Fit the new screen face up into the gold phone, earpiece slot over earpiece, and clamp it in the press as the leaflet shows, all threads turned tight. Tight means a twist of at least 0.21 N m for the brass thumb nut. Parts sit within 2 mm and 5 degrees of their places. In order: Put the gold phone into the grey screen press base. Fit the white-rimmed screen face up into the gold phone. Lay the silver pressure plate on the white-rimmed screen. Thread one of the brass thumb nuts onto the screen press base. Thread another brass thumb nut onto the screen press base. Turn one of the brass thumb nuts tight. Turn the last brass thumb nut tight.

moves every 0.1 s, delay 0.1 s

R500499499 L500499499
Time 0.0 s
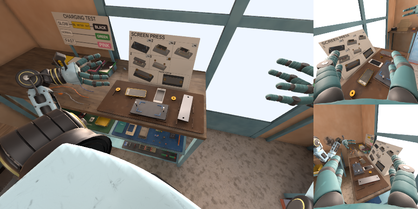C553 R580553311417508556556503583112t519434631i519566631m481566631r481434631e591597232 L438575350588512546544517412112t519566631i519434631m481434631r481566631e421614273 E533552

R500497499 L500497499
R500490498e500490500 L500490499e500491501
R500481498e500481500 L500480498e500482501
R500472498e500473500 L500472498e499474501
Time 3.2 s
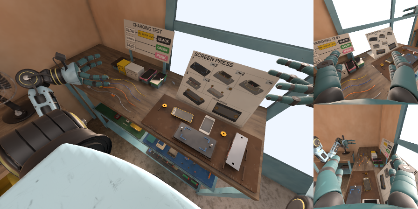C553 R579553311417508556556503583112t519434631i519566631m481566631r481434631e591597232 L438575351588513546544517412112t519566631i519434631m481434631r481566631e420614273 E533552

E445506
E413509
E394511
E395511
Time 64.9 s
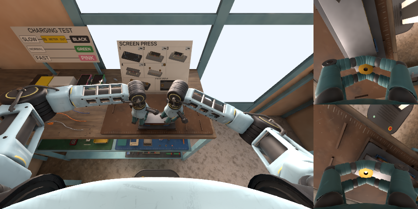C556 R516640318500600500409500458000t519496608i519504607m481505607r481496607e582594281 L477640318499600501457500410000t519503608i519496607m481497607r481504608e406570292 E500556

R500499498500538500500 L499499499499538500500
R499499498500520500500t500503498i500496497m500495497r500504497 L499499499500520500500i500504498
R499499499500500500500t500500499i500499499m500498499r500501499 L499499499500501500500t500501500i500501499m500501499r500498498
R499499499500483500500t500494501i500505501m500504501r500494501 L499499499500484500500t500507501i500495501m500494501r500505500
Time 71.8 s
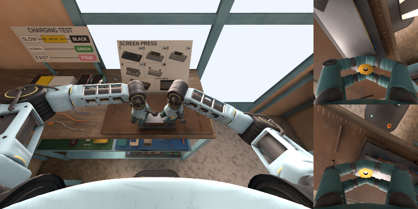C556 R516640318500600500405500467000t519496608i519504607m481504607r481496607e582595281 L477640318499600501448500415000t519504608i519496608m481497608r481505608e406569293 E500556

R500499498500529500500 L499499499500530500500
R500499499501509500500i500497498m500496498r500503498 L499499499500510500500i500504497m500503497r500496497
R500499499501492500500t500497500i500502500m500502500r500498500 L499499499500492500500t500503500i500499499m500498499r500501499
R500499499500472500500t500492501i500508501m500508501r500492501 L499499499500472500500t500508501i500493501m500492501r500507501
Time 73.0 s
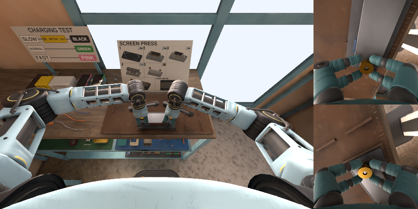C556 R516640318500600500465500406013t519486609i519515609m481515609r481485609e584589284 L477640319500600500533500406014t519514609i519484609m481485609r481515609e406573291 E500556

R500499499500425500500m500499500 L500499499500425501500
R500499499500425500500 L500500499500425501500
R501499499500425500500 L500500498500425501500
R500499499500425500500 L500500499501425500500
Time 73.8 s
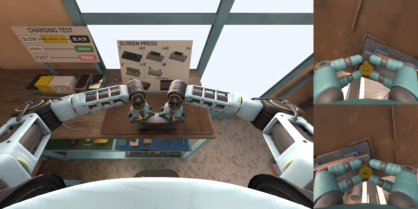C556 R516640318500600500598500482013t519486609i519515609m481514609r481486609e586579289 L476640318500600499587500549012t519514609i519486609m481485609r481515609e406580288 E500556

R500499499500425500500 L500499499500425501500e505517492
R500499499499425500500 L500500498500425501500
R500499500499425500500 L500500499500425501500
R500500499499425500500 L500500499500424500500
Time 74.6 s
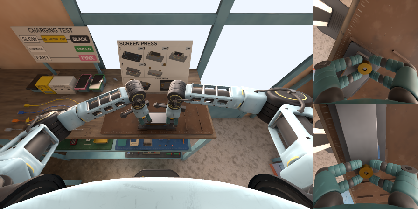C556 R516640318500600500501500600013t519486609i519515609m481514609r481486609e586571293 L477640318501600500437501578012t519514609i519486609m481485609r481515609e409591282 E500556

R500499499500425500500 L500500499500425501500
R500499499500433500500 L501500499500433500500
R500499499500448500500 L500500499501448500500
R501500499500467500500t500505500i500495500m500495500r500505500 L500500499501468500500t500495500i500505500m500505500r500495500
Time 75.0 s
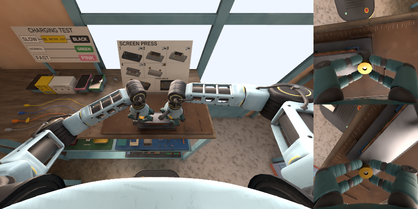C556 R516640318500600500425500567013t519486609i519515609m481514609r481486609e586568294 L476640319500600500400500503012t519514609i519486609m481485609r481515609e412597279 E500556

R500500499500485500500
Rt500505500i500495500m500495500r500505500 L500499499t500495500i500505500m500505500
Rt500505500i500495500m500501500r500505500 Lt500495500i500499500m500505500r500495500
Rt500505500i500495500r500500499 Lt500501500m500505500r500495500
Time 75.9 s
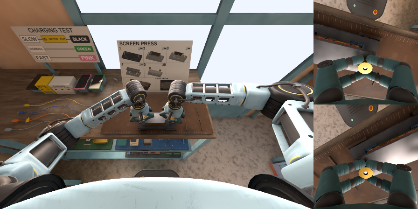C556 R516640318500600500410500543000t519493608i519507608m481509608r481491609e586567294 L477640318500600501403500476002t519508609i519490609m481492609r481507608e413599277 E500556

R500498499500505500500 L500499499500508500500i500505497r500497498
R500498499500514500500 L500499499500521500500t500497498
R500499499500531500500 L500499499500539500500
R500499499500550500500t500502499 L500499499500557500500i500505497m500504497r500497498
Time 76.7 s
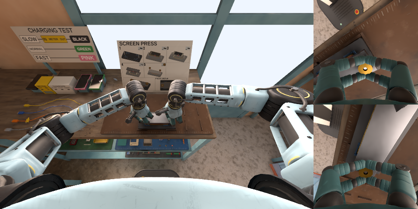C556 R516640318500600500470500595000t519494608i519505607m481506607r481495607e586570293 L477640318500600501421500562000t519504607i519494607m481496607r481505607e410593281 E500556

R500499498500577500500i500496498 L499499499500577500500t500498499i500505498m500505497r500496498
R500499499500577500500t500503499m500496498r500504498 L499499499500577500500
R500499499500577500500 L499499499500577500500
R500499499500577499500 L499499499500577500500t500497499r500495497
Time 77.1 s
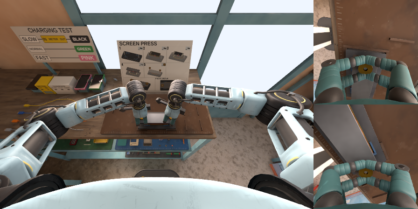C556 R516640318500600500546500589000t519495607i519504607m481505607r481496607e587573292 L477640318500600500487500599000t519503607i519495607m481496607r481504607e408587284 E500556

R500499499500577499500t500503498i500496497m500495497r500504497 L499499499500577500500
R500499499500578500500i500495497 L499499499500577500500
R500499499501578500500 L499499499500577500500
R500499498501577500500 L499499499500577500500
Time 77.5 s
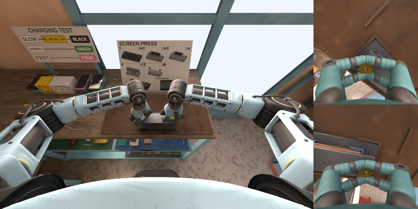C556 R516640318500600499600500509000t519495608i519504607m481504607r481496608e586577290 L477640318500600500577500564000t519503608i519495607m481496608r481504607e407582287 E500556

R499499498500577500500 L499500499500577500500
R499499499500577500500 L499499499500577500500
R499499499500577500500 L499499499499577500500
R500500499500577499500 L499499499499577500500
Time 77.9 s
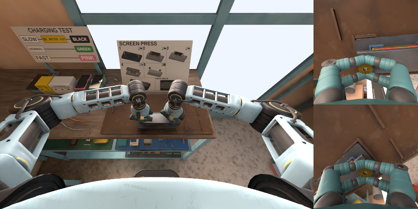C556 R516640318499600500569500428000t519495608i519503608m481504607r481496608e586581288 L477640318499600500598501480000t519503608i519495607m481496608r481504607e406578289 E500556

R500500499500569500500 L499500500499572499500
R500499499500554500500 L499500500500561499500
R500499499500536500500 L499499500500545499500
R500499499500521500500 L499499500500527500500
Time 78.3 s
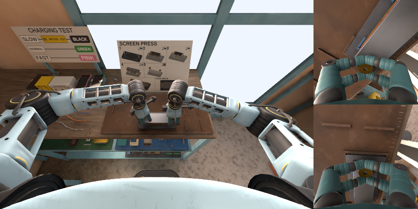C556 R516640318499600500501500400000t519495608i519503607m481505607r481497607e585586286 L477640318500600500555500416000t519503608i519495608m481497607r481505608e406574291 E500556

R500499499500505500500t500503499i500498499m500497499r500502499 L499499499500505500500t500499499m500503498r500494497
R500499499500489500500t500501500i500499500m500499500r500499500 L499500499500482500500t500504500i500499499m500498499r500500498
R500499499500469500500t500499499i500502500m500502499r500497500 L499500499500459500500t500510501i500494501m500491501r500505500
R500499499500449500500t500496500i500505500m500504500r500495500 L499500499500441500500t500511501i500492501m500490501r500508500
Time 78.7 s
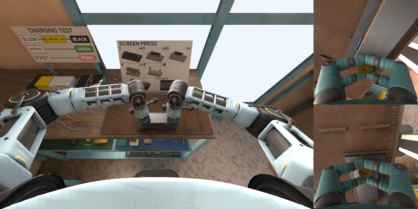C556 R516640318500600500498500400000t519494609i519503608m481506608r481496608e585587285 L477640318499600500552500414000t519505608i519494608m481495608r481507609e406573291 E500556

R500499499500434500500t500492500i500510500m500508500r500491500 L499499499500429500500t500509501i500491501
R500499499500426500500t500491500i500511500m500509501r500491500 L500499499501424500500t500506501i500495501r500505501
R500499499500424500500t500492500i500509500m500509501r500492500 L500499499501423500500t500501500
R500499499500423500500t500497500i500505500m500504501r500496500 L501499499501423500500r500501500
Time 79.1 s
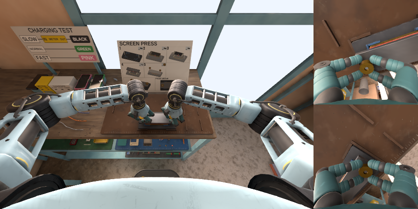C556 R516640318500600500566500425011t519486608i519513608m481513608r481487608e586583288 L477640319500600499597500477014t519515609i519486609m481486609r481514609e406576290 E500556

R500499499500431500500t500501501i500500501m500500501r500500501 L500499499500428500500
R500499499500445500500 L500500499500437500500r500499500
R500499499500464500500m500498500 L500500499500454500500i500501500
R500499499t500501500i500499500
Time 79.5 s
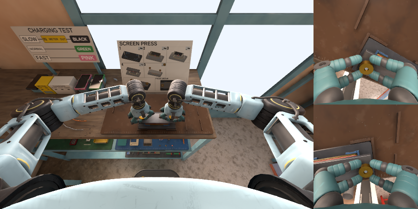C556 R516640318500600500600500490014t519485609i519515609m481515609r481486609e586578290 L476640318500600499584500554013t519514609i519485609m481486609r481514609e406580288 E500556

R500500499500494500500t500505500i500495500m500495500r500505500 L500500499500491500500t500495500i500505500m500505500r500495500
R500500499500501501500t500505500i500495500m500495500 L500499499500500500500i500505500r500495500
Rt500505500i500495500m500495500r500505500 Lt500495500i500505500m500505500r500495500
Rt500505500i500495500m500495500r500505500 Lt500495500i500505500m500505500r500495500
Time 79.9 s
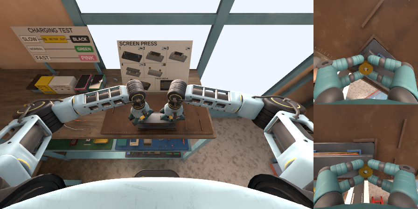C556 R516640318500600500600500499005t519490609i519511609m481511609r481489609e586578290 L477640318501600500576500565004t519510609i519490609m481489609r481511610e406582287 E500556

R500499499500501500500t500505500i500495500m500495500r500505500 Lt500495500i500505500m500505500r500494499
Rt500500499i500495500m500495500r500505500 Lt500497500i500503500m500503500r500496499
Rt500501498i500498498m500498498r500502498 Lt500498499i500503498m500504498r500496497
Rt500503497i500497496m500496496r500503496 Lt500496497i500506495m500506495r500493495
Rm500497496 L499500499t500495496i500508494m500508494r500492494
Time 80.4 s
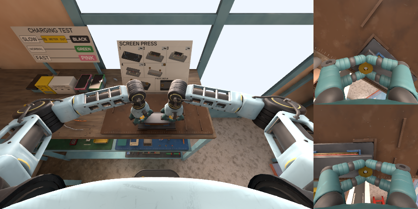C556 R516640318500600500600500498000t519492609i519507609m481507610r481493610e586578290 L477640318500600500576500565000t519506609i519493609m481493610r481507610e406581288 E500556

Rt500504498i500496497m500496497r500504497
R499499499
Ri500496497m500495497r500505497
Ri500495497
Rt500504498i500495496m500494496r500505496
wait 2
R499499499500505500500t500507495i500491493m500490492r500509493 L499499500500507500500t500493495i500511492m500509493r500491493
R499499499500511500500t500510491i500486487m500485486r500514487 L499499500500515500500t500490491i500516486m500514487r500486487
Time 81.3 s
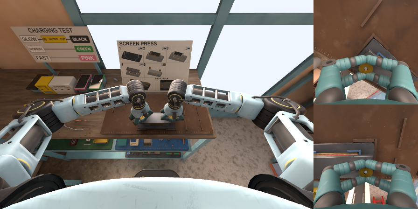C556 R516640318500600500600500498000t519494609i519506608m481506609r481494608e586578290 L477640318500600500576500565000t519506609i519494609m481496608r481504608e406582287 E500556

R499499499500522500500t500511490i500485486m500484485r500515486 L499498500500526500500t500490491i500514487m500515486r500485486
R499499499500531500500i500485486r500515486 L499498499500534500500t500490492
R500499499500538500500r500514487 L499498499500540500500
R500499499500540499500i500486487 L499498499500541500500
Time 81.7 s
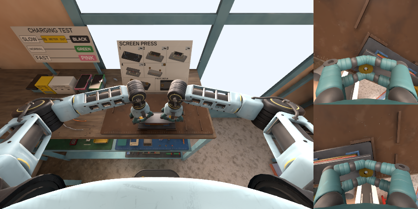C556 R515640318500600499598500478000t519495608i519504607m481506608r481496607e586579289 L477640318500600500589500545000t519504608i519497607m481497608r481504608e406580288 E500556

R500499499500533499500 L499498499500534500500t500491493i500513489m500513488r500486488
R499499499500525500500 L499499500500525500500t500490491i500515486m500515485r500484485
R500498498501518500500 L499499500500518499500t500493494i500512491m500511490r500487489
R500498498501515500500 L499499499500516499500i500513490
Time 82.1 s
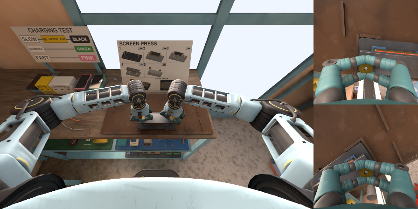C556 R516640318500600499582500443000t519495608i519504607m481506608r481497607e586581288 L477640318499600500600501507000t519503608i519496608m481497608r481505609e406578289 E500556

R500499498500514500500 L499499499500515500500t500492493i500514488m500512489r500485487
R500499498500514500500 L499499499500515500500t500491492i500515487m500513488r500483486
R500499498500514500500 L500499499500515500500i500516486m500513487r500482485
R500499498500514500500m500485487 L500499499500515500500
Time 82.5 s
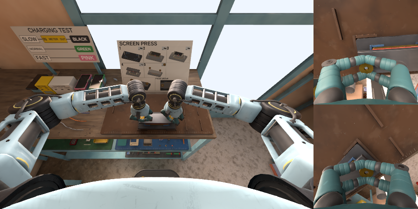C556 R516640318500600500572500431000t519495608i519504607m481504607r481498607e586582288 L477640318500600500600500492000t519504608i519494609m481497608r481507609e406577289 E500556

R499499498500514500500 L500499499500515500500
R499498499500514500500t500510492i500487488 L500500499500515500500
R499498499501514500500 L500500499500515500500
R499498499501516500500r500512488 L500499499500516500500
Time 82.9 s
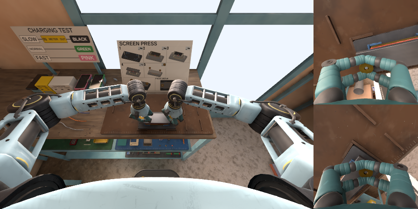C556 R516640318500600499559500419000t519496607i519502607m481504607r481498607e586583287 L476640318499600500597500474000t519504608i519494609m481497608r481507609e406577290 E500556

R500499499500498500500r500512488 L500499499500498500500
Ri500488488
Rm500484486
hold
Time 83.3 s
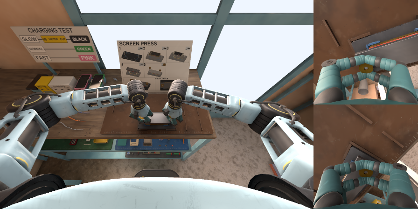C556 R516640318500600500556500417000t519496607i519502607m481504607r481499607e586583287 L477640318499600500595500470000t519504608i519494609m481497608r481506609e406576290 E500556

hold
Rt500509493i500489490m500487489r500510490 L499500499500507500500
Rt500508495i500492492m500489491r500508492 L499500499500516500500r500483485
Rt500509494i500490491m500488490r500510491 L499500499500527500500
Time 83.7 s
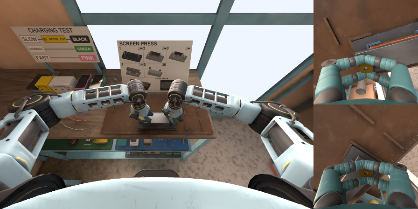C556 R516640318500600499557500418000t519496607i519502607m481504608r481499607e586583288 L477640318499600500596500471000t519504608i519494609m481497608r481506609e406577290 E500556

Rt500508495i500491492r500509492 L500500499500535500500
Rt500509493i500489490m500487489r500510490 L500500498500540500500
Rt500510492i500488488m500485487r500512488 L500499498500542500500t500490491i500518484m500513487r500484485
Ri500487487m500485486r500512487 L499499499500542500500t500495496i500510493m500508493r500490492
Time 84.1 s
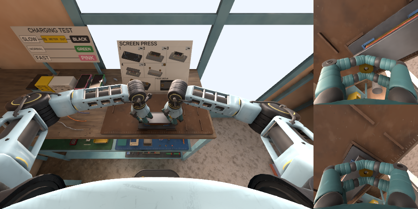C556 R516640318500600500558500418000t519496608i519502607m481504608r481499607e586583288 L477640318499600500580500439000t519502607i519496608m481498607r481504608e406575291 E500556

Rr500513487 L499499499500543499500i500511492
L500499498500543499500t500491492i500518485m500514486r500482484
L500499497500543500500t500495495i500513490m500509492r500487490
Rm500484486 L500499497500543500500t500495496
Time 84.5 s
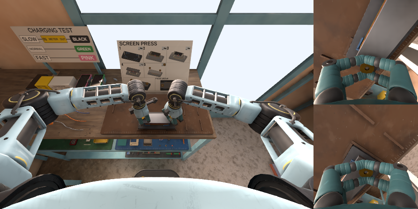C556 R516640318500600500558500418000t519496608i519502607m481504608r481499607e586583287 L476640319500600500542500409000t519502608i519494609m481497608r481506610e406573291 E500556

L499500496500543500500t500491492i500519483m500514486r500484485
R500500499 L499499496500543500500i500519482
Rt500511491 L499499498500541500500t500496497i500512491m500506494r500491493
L499499499500534500500t500498499i500507496m500504497r500494496
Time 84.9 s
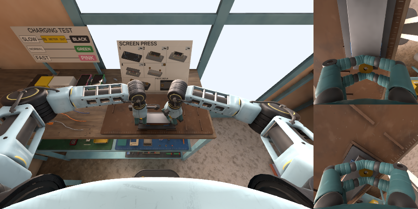C556 R516640318500600500557500418000t519496608i519502607m481504608r481499607e586583288 L477640318499600500495500400000t519502608i519496608m481498608r481504609e406571292 E500556

L499500499500525499500t500497498i500509494m500506495r500491494
L499500499500519499500t500496497i500511492m500507494r500489492
L498500499500515500500t500497497i500511492m500506495r500489492
Rt500509493i500489490m500487489r500510490 L498500499500515500500
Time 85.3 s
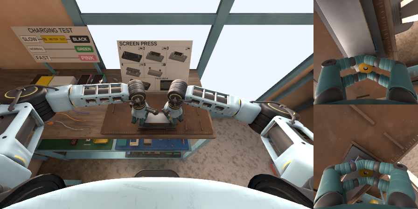C556 R516640318500600500558500418000t519496608i519502607m481504608r481499607e586583288 L477640318500600500462500407000t519502608i519493611m481497608r481507611e406570293 E500556

Rt500511491i500487487m500484486r500513487 L498500499500516500500t500496497i500513491m500507494r500488491
L499500499500523500500t500495496i500514489m500509493r500486489
L499500499500530500500
L499500499500530499500t500496497i500513490m500508494r500487490
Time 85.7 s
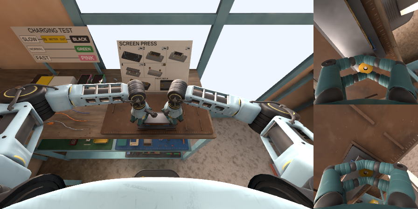C556 R516640318500600500558500418000t519496608i519502607m481504608r481499607e586583288 L477640318499600500446500416000t519502608i519493611m481497608r481507611e406569293 E500556

L499500499500495500500m500507494r500488490
Lt500497498i500511492m500506496r500491494
Lt500490491i500521480m500515485r500483483
Lt500496496i500513490m500509493r500490492
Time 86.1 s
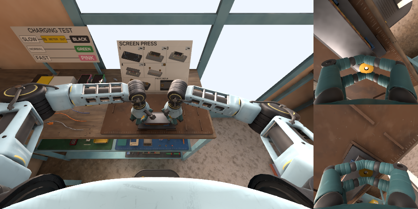C556 R516640318500600499558500418000t519496608i519502607m481504608r481498607e586583288 L477640319499600500438500421000t519503608i519493611m481497609r481504609e407569293 E500556

Lt500496497i500512491m500508494r500491493
Lt500495496i500513489m500510492r500490491
R499500499500504500500 L499500498500503500500i500514488m500511491r500489490
R499500499500508500500 L499500498500507500500
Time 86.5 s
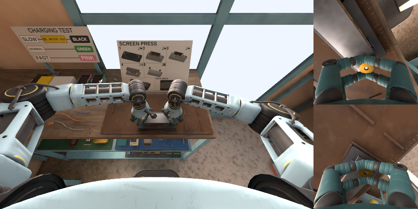C556 R516640318500600499557500418000t519496608i519502607m481504608r481499607e586583288 L477640319499600500441500419000t519503608i519493611m481496609r481504610e407569293 E500556

R499500499500511500500 L498500498500510499500
R500499499500512500500t500509494i500490491m500487489r500510490 L498499498500512499500t500490492i500520481m500516485r500483484
R500500499500513500500t500511491i500487487m500484485r500513486 L498499498500512499500t500494496i500514488m500510492r500490491
R500500499500513500500 L498499498500512500500t500490492i500520481m500516485r500484484
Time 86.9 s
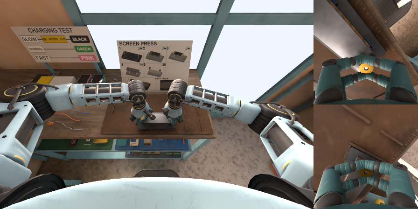C556 R515640318499600499548500412000t519496608i519502607m481505609r481498608e585583287 L477640318499600500433500426000t519502607i519493611m481497608r481503609e406568293 E500556

R500500499500513500500t500510492i500488489m500485487r500511489 L499499499500512500500
R499500499500512500500t500511491i500488488m500484486r500512488 L499499499500511500500t500497498i500511491m500507495r500492494
Rt500512490i500486487m500483485r500513487 L499499499501508500500m500506495r500493494
Ri500486486m500482483
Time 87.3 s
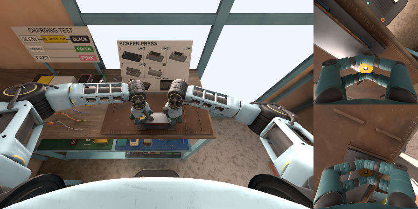C556 R516639318499600499535500406000t519494609i519503608m481506609r481498608e586584287 L477640318499600500423500436000t519502607i519493611m481498608r481504609e407568293 E500556

Rt500513489 Li500509493m500505496r500493495
Lt500499499i500505497m500503497r500495496
Lt500491492i500517485m500515485r500483484
Lt500499499i500505497m500503497r500495496
Lt500491492i500517485m500515485r500483484
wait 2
L499500499500504500500
L499500499500507500500
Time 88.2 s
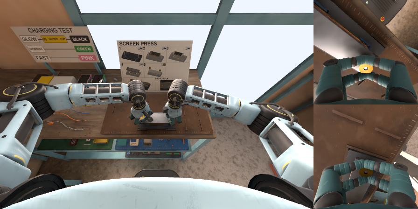C556 R516639318499600499534500406000t519494609i519503608m481507610r481498607e585584287 L477640318499600501422500437000t519502608i519496609m481498608r481504609e407568293 E500556

L499500499500510500500i500517484
L499500499500511500500t500501500i500502499m500500499r500498498
L499500499500511499500i500503498r500497498
L500500499500511499500t500490491i500518483m500515485r500482483
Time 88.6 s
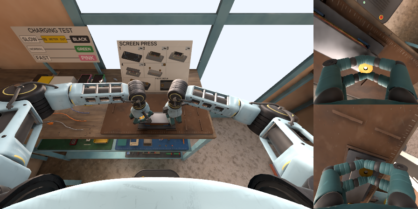C556 R516639318499600499534500406000t519494609i519503608m481507610r481498607e585584287 L477640318499600501416500446000t519503608i519495609m481498608r481505609e407567293 E500556

hold
L500500499500505500500t500496497i500510493m500506494r500491493
Lt500498498i500508494m500504495r500492494
Li500509493m500505495r500491493
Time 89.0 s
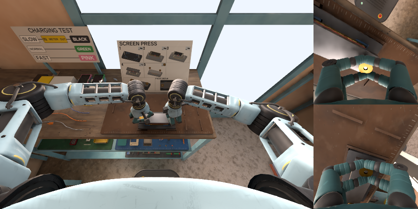C556 R516639318499600499534500406000t519494609i519503608m481507610r481498607e586584287 L477640318500600501412500452000t519502608i519494610m481498608r481506610e406567293 E500556

Lt500490491i500520482m500515485r500481482
hold
Lt500495497i500512491m500508493r500488491
Lt500496497
Li500512491m500507494r500489492
Lt500497498i500510493m500506495r500490493
R500500499500500500500
Lt500490491i500520481m500515485r500481482
Lt500496497i500511491m500507494r500489492
Lt500490491i500520481m500515485r500481482
R500500499500500500500 Lt500496497i500512491m500507494r500489492
Lt500490492i500521481m500515485r500481483
Rt500513489 Lt500491492i500520481m500514485r500482482
Rt500512489i500487486m500482482r500512486 Lt500497497i500511490m500506493r500490491
Rt500511489i500489487m500484483r500511487 L500500499500500500500t500498497i500510491m500505494r500492492
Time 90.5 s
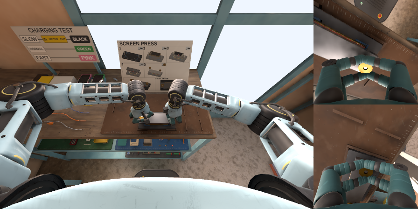C556 R516639318499600499535499406000t519494609i519503607m481507610r481498607e586584287 L477640318500600500412500453000t519502607i519493611m481498608r481506610e407567293 E500556

R500500499501502500500t500503494i500497493m500492490r500502493 L500500499500499500500t500503499i500504494m500499497r500497495
Rt500489499i500513500m500509497r500487500 L500500499500497500500t500510501i500496498m500490500r500506499
R500499499t500484501i500521503m500519501r500477503 L500499499500496500500t500513502i500490499m500485501r500512500
Rt500482502i500523505m500519502r500475505 L500499499500494500500t500512502i500490500m500484502r500513501
Ri500522504r500480504 L500499499500485500500t500507502m500488502r500509501
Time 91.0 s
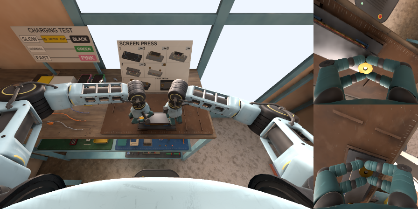C556 R516639318499600500534500406008t519485608i519509605m481513607r481490605e586584287 L477640318500600500413500450005t519511608i519490609m481491607r481510608e407567293 E500556

R500497499t500495500i500509501m500505500r500493501 L499500499500473500500t500501500i500498500m500496501r500503500
R500491499i500502500r500499500 L499500499500454501500t500499500m500501500r500499500
R501483500t500494504i500506504m500506504r500494504 L499500499500439501500t500498500i500501500m500503500
R506471502502501500500t500493505i500507505m500507505r500493505 L499500498500428501500i500501500m500503500r500498500
